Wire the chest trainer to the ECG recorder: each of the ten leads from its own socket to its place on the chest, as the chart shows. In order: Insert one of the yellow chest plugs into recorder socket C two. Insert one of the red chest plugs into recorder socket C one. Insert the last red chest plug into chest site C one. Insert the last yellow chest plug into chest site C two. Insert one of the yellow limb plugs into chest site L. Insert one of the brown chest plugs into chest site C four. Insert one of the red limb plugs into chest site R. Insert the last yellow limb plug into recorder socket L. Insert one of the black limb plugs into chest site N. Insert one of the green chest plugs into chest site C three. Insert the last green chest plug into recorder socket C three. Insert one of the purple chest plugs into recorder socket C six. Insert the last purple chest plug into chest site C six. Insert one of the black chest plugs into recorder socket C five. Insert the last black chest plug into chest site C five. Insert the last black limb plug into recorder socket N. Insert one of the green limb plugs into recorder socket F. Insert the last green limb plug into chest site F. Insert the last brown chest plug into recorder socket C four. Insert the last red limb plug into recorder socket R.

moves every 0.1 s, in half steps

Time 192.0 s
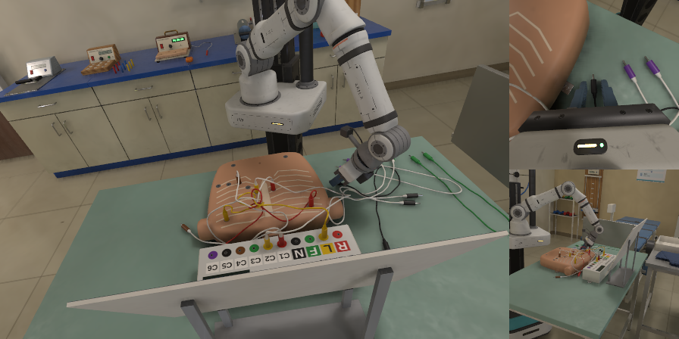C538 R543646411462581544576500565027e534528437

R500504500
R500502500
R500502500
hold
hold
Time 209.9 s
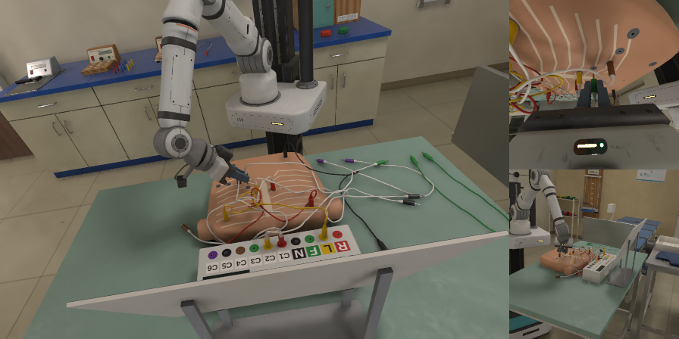C538 R479626400558576528456500590011e465512442

hold
hold
hold
hold
hold
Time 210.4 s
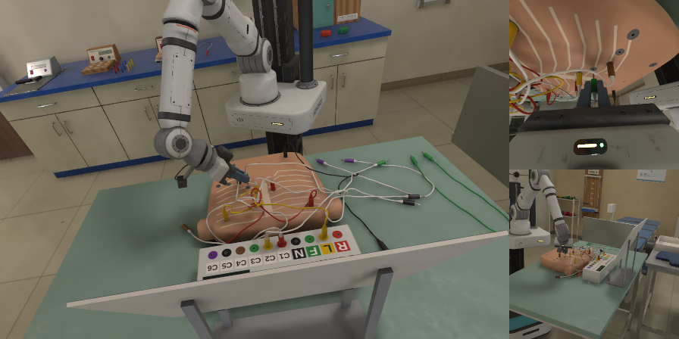C538 R479626400558576528456500590011e465512442

hold
hold
hold
hold
R500502500
R500506500
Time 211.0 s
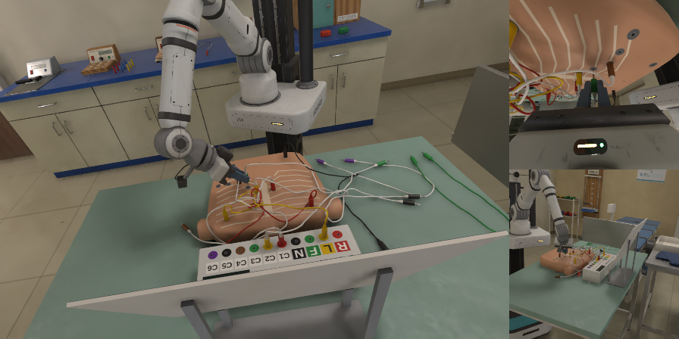C538 R479626400558576528456500590011e465512442

R498510500
R498512500
R500510500
R502510500
R500510500
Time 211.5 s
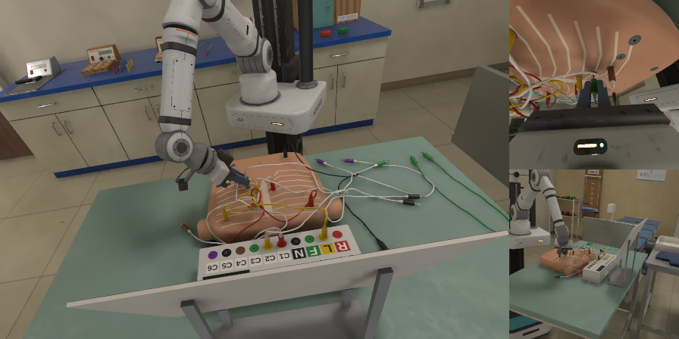C538 R479628400558576528457500590011e464513441

R500510500
R500512500
R502512500
R502514500
R502512500
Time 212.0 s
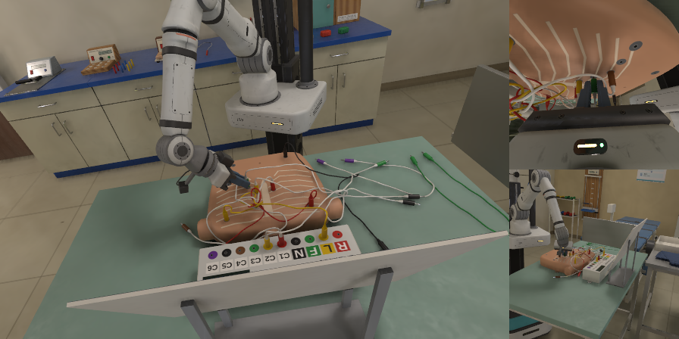C538 R478630400558576528456500590011e464515440

R502514500
R502518500
hold
hold
hold
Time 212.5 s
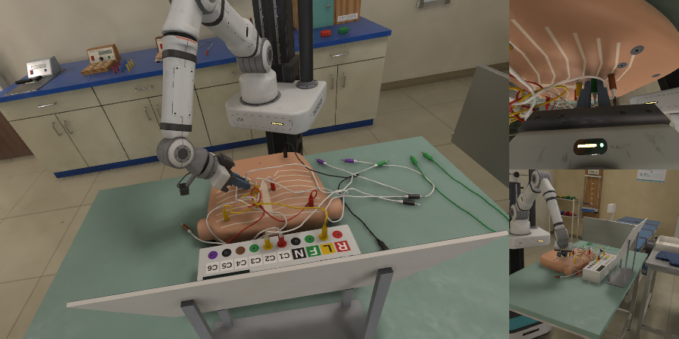C538 R478632400559576528456500590011e463516439

R502506500
R502502500
R502500500
hold
hold
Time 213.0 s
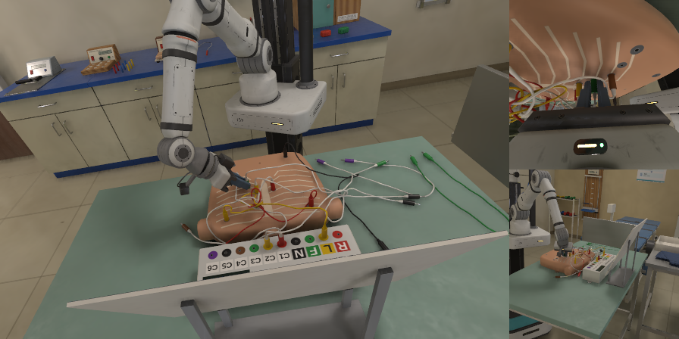C538 R478632400558576528456500590011e464515439

hold
hold
hold
hold
R502500500500500500513
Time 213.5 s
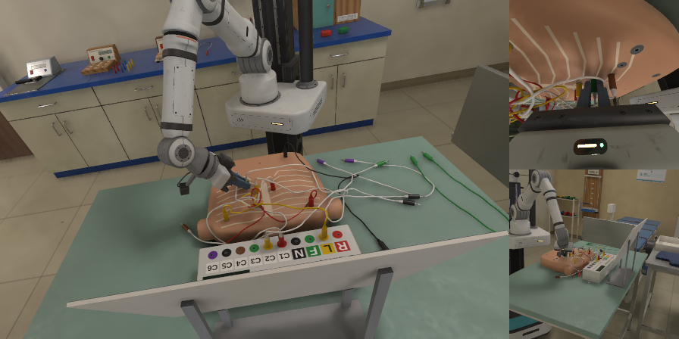C538 R478632400558576528456500590011e464515439

hold
hold
hold
hold
R490486498
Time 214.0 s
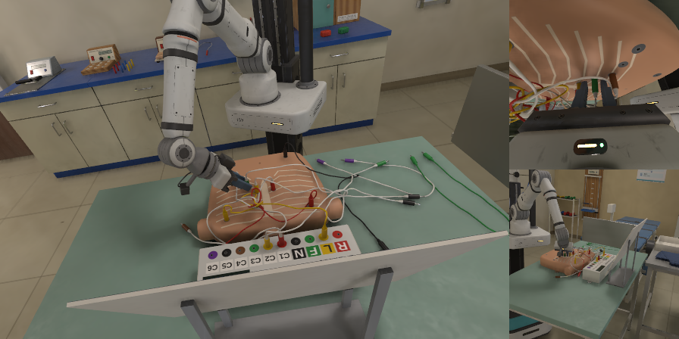C538 R479632400558576528456500590024e464515439

R476468491
R456444481
R443424475
R445420475502506500500
R463430481508512500500
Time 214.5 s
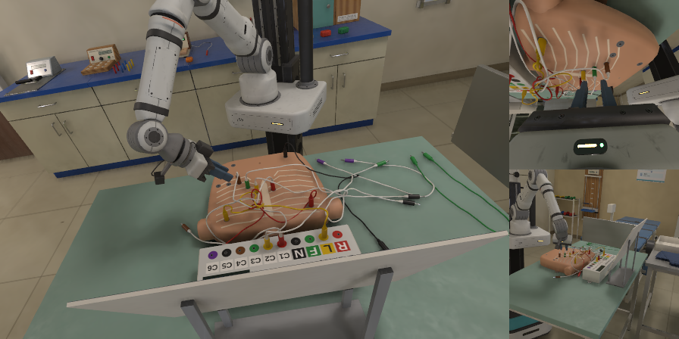C538 R467616395559576527459499591024e461512444

R494448492516524502500
R524462501524538503500
R548474511532548505500
R562482516536554505500
R568490518540554505500
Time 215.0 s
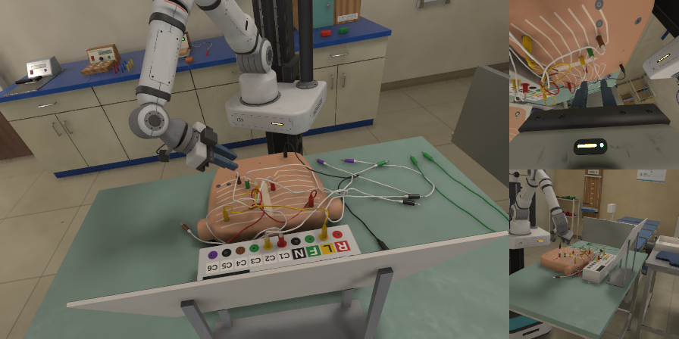C538 R476608396565572523495474596024e463506448

R569490520540554505500
R571492520542552503500
R571494522542552503500
R573496522544552503500
R573496522544550505500
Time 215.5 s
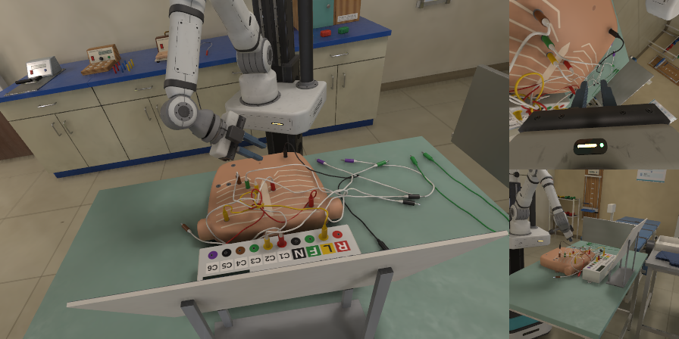C538 R494606402572567517537441572024e470500453

R573496522546548505500
R573498522546548505500
R573498520548548505500
R575498522548546503500
R575500522548546505500
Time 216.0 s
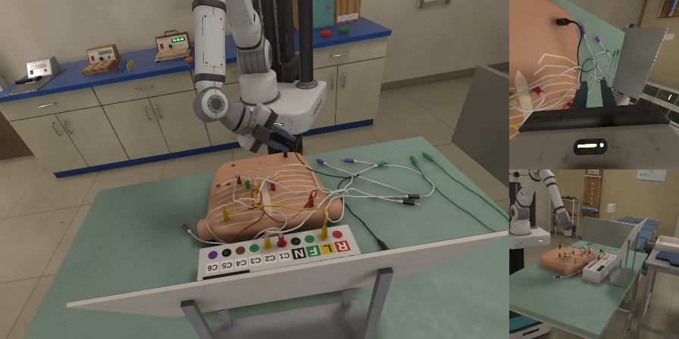C538 R511606407575564514559424527024e478496456

R575500522548544505500
R575500522550544505500
R575504522550544505500
R575506522550544507500
R575506522550542507500
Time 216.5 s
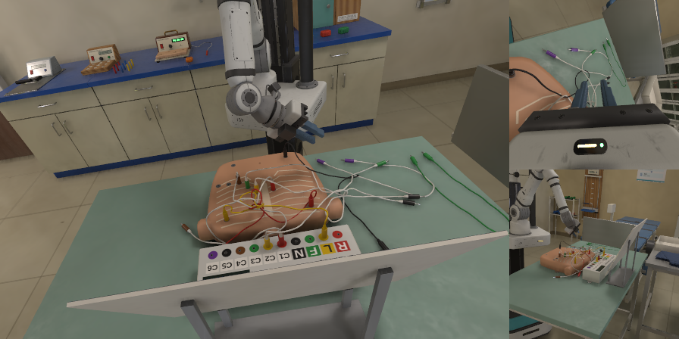C538 R533607413577563512562431463024e488494458

R573510522550542507500
R573512520552542507500
R571516522552542509500
R569518520552542509500
R569524520550542509500
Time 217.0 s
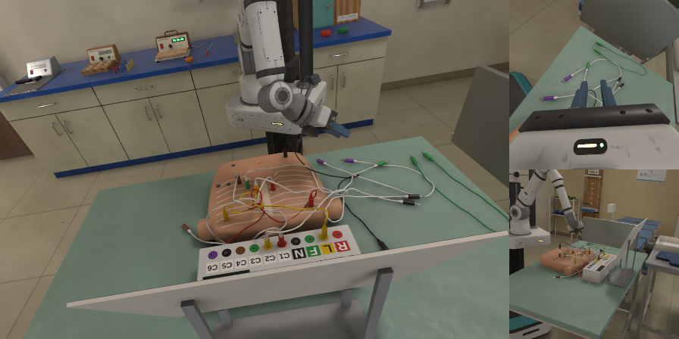C538 R551611419577563513544463418024e497494458

R569530520550542509500
R569540520550540511500
R566552518546538511500
R554572513532528507500
R536590509516514504500
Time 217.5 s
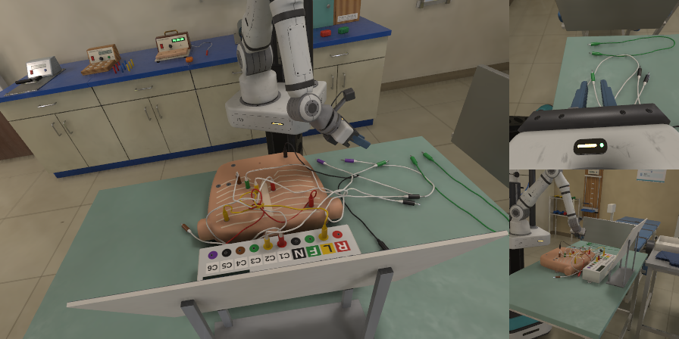C538 R567625423575564514518500402024e509501452

R524588505
R520570503
R512542504
R504518502
hold
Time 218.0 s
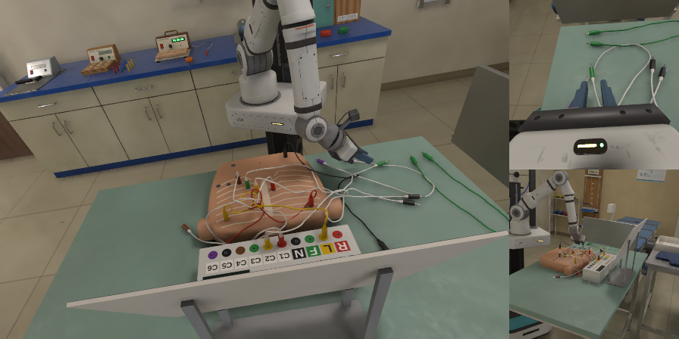C538 R570638424575564514517501401024e516512442

hold
hold
R524506507498496502493
R548516515498492504500
R560528518498490504500
R550534515500490504500
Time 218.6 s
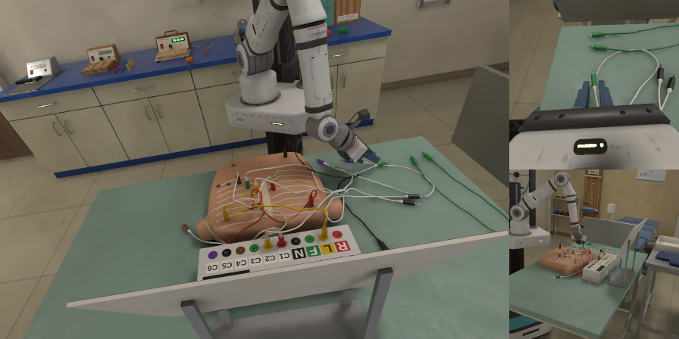C538 R578641426573566516522500402017e522514443

R532528509
R516518504
R506510502
R504510500
R504510500
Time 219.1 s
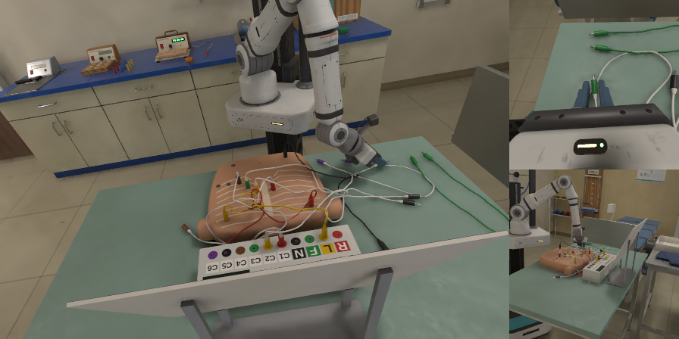C538 R583646427572567518524501403017e527518441

R502508500
R500506502
R500506502
R500506500
hold
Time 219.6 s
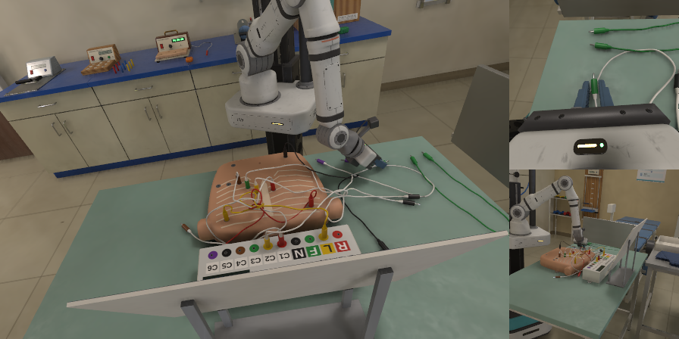C538 R583648427572567518524501403017e528520440

hold
R500502500
hold
hold
hold
R500502500500500500483
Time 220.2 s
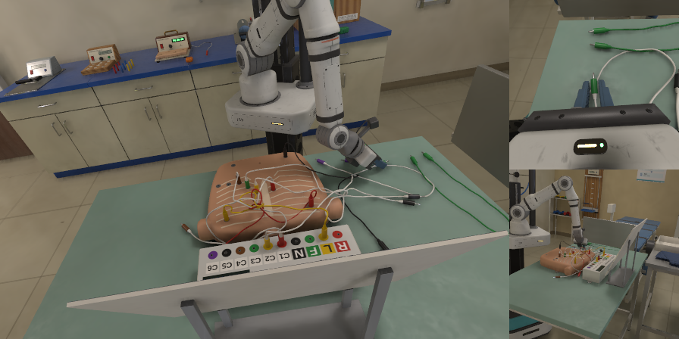C538 R583648427572566518524501403017e528520440

hold
hold
hold
hold
hold
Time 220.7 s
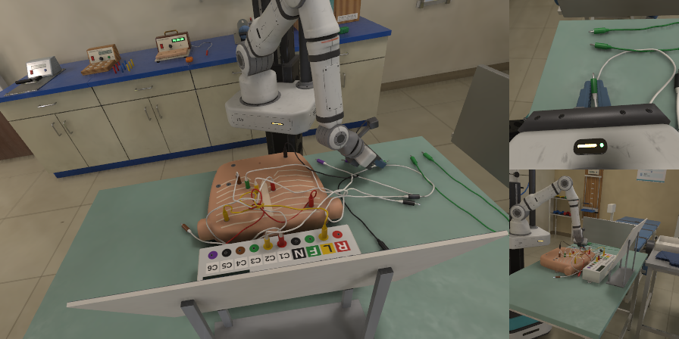C538 R583648427573566519524501403011e528520440

hold
hold
R500478500
R500452500
R500418500
R496398498498498500500
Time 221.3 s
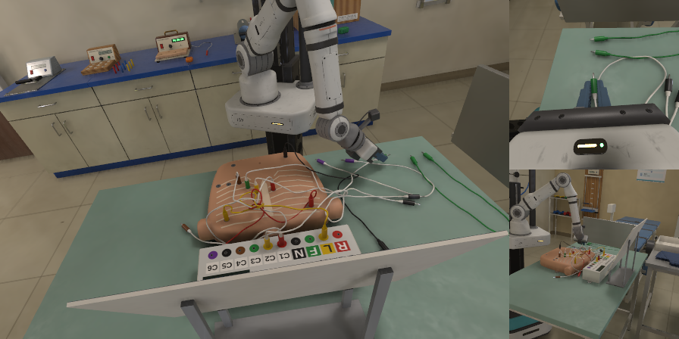C538 R583639427572566518524500403011e525513445

R480392483486494498500
R459398465472490497500
R437414448460484497500
R424430438450480499500
R418444432446478501500
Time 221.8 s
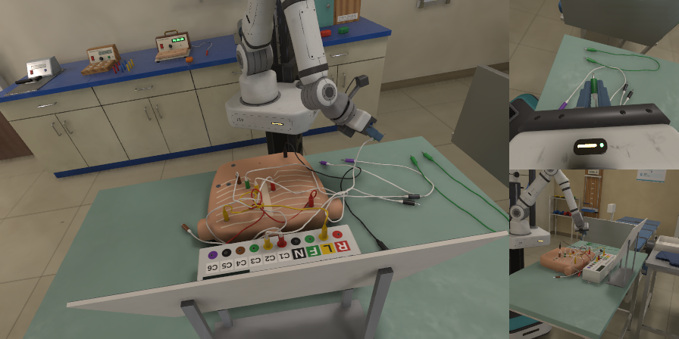C538 R571615418572569508534475409011e511496459

R416452430444478503500
R414460428444478507500
R412466426444476509500
R410474424446476513500
R408478424448476517500
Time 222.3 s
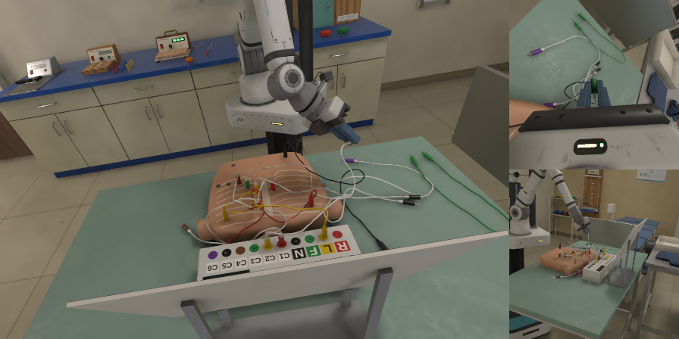C538 R549605399569572488552439440011e499491464

R408482424450474519500
R408486424451474521500
R406490424451472523500
R406490424453472527500
R408490424455470529500
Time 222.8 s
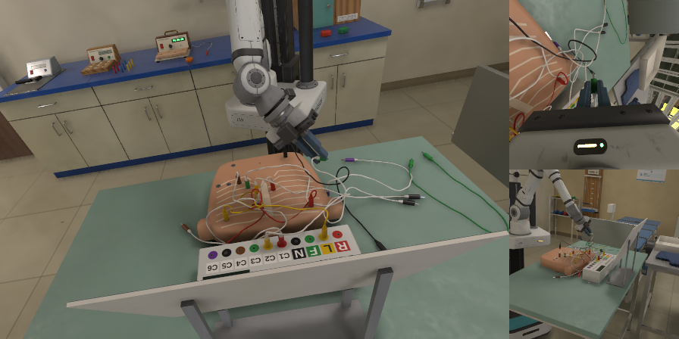C538 R525602380560575471574435485011e490491462

R410492426455470531500
R410494428457468531500
R410492428459468533500
R412492428461468535500
R414494430461466537500
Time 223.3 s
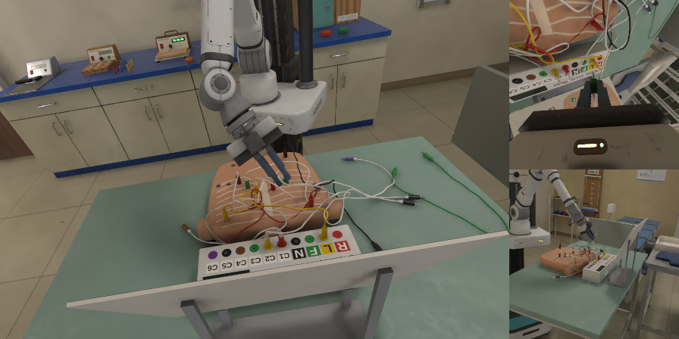C538 R505600363550576459587456525011e483495456

R416498434461466539500
R418508438465468539500
R435530450473474531500
R455552463481480523500
R477580481490490512500
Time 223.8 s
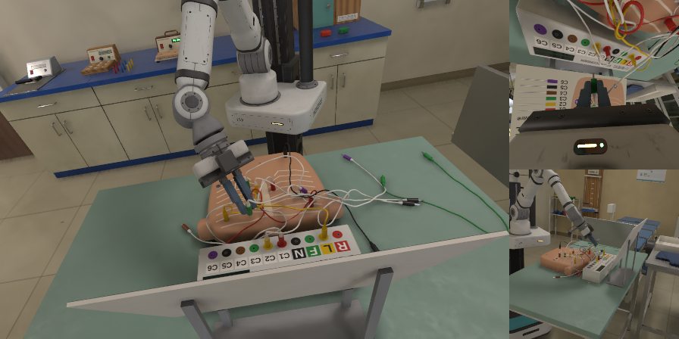C538 R485605347539576449582496558011e476503448

R492592494
R500586500
R500564502
R500534502
R500512502
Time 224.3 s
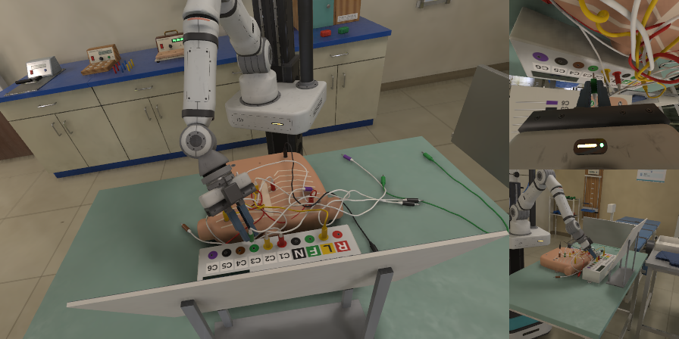C538 R484623346538576448581499559011e474511440

R500500500
hold
hold
R500500500
R500504500
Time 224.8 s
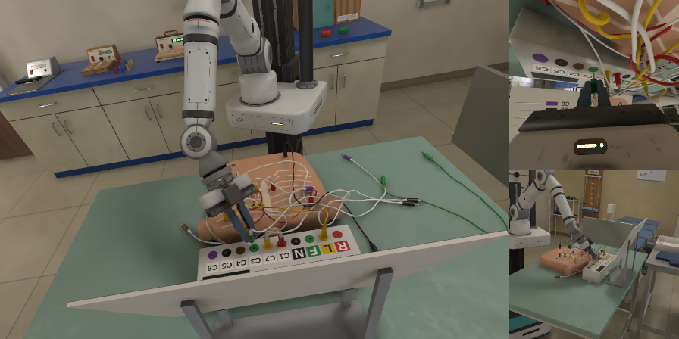C538 R484624346538577448581499558011e474512439

R500506500
R500508500
R500508500
R500510500
R500510500
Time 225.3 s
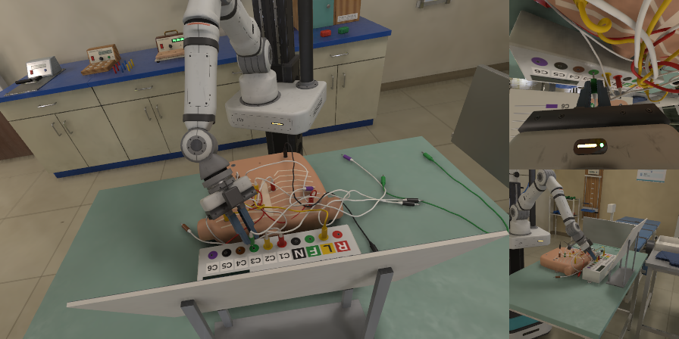C538 R484626346538577448581499558011e474513438

R500512500
R500512500
R500516500500500502500
R500520500
R500526500
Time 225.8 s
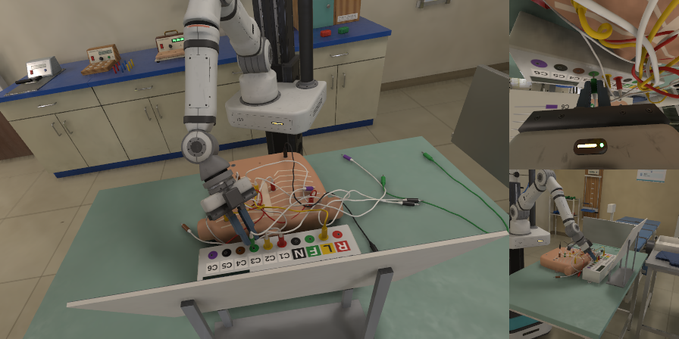C538 R484626346538576447581500558011e474513438

R500530500
R500502498502500500500
hold
R500504498502500502500
hold
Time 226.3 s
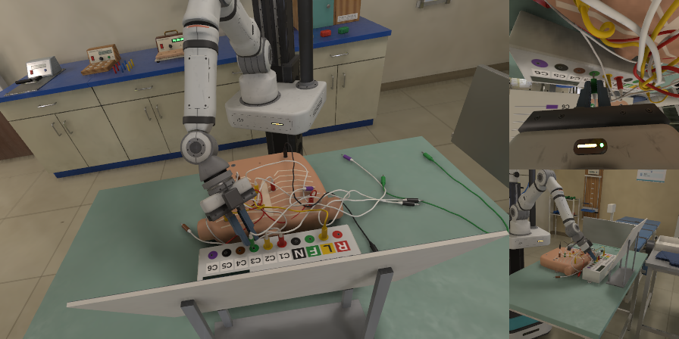C538 R483626346538576447581500558011e474513438

hold
hold
R500504502502500500500
hold
R500506502
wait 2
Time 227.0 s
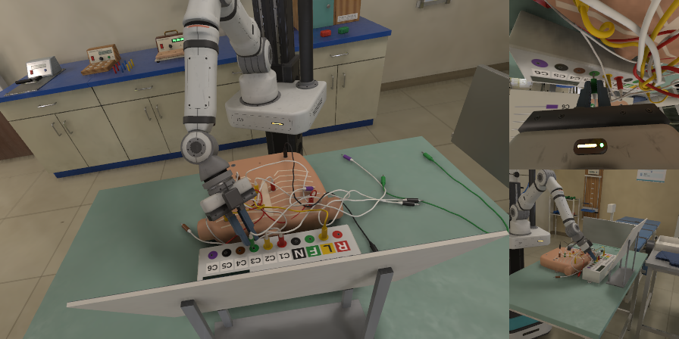C538 R483626346538576447581500558011e474513438

R500508504
hold
R502506504
R504506502
R502508500
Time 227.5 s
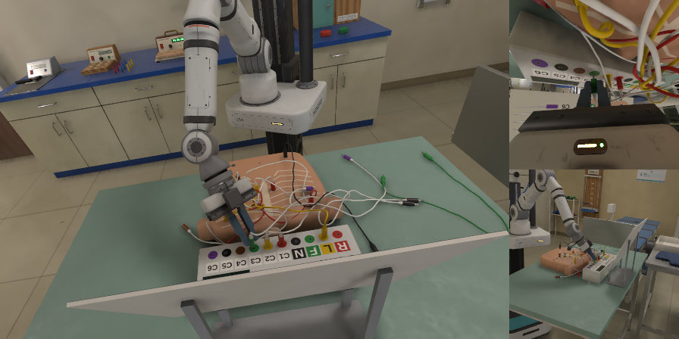C538 R483626346538576447581500558011e474513438

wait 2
R500506500
hold
R498506500
hold
R496506502502500502500
R496506504
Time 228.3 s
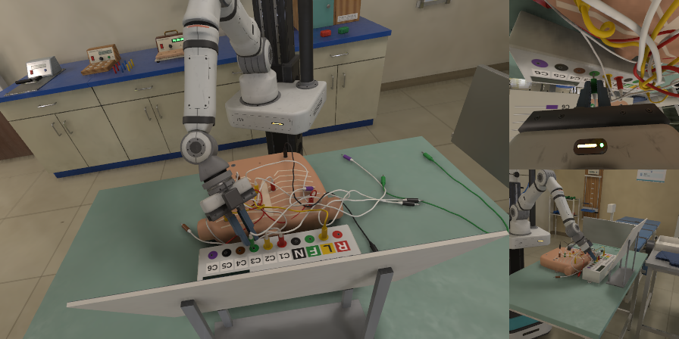C538 R483626346539576448581499559011e474513438

R498506504
R500506506
hold
R502508506
R506508504
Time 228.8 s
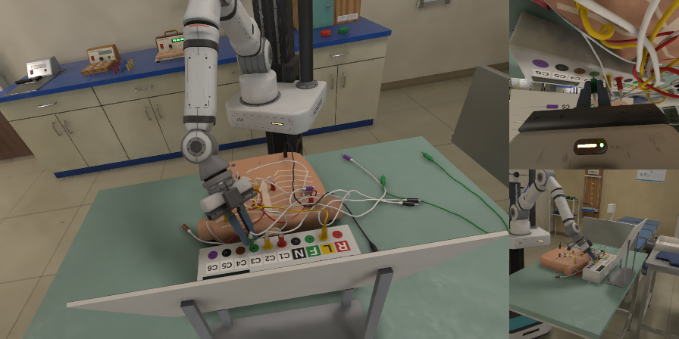C538 R483626346538576447581500558011e474513438

hold
R508506504
R508506500
R508508498
R506508496
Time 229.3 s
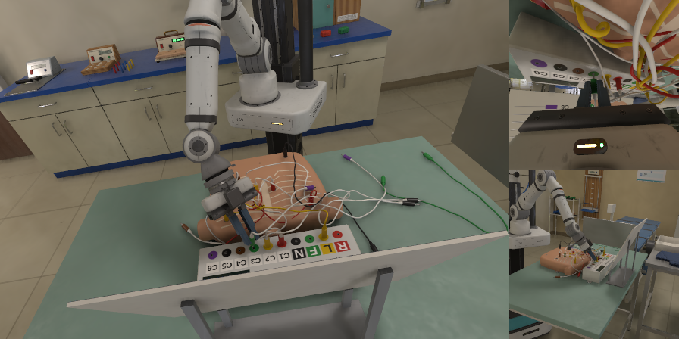C538 R484626346537577448581500558011e474513438

R504506494
R504506492
R504508490
R502506488
R498506492
